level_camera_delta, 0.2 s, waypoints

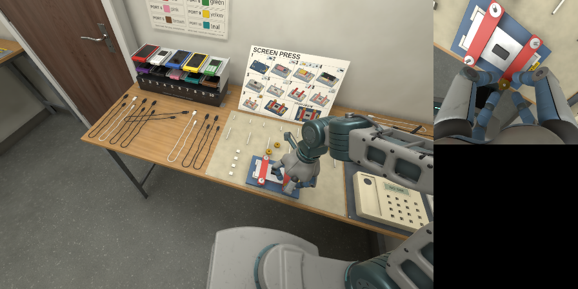R 255 610 298, 0 100 0, 88 0 -48, 41, tips 0 -30 157, 30 0 157, 0 30 157, -30 0 157. Base. Camera 690, 0 80 60, 100 0 0

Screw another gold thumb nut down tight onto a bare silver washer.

R501491526500469500503t500499500i502500500m500502500r498500500 B500500500
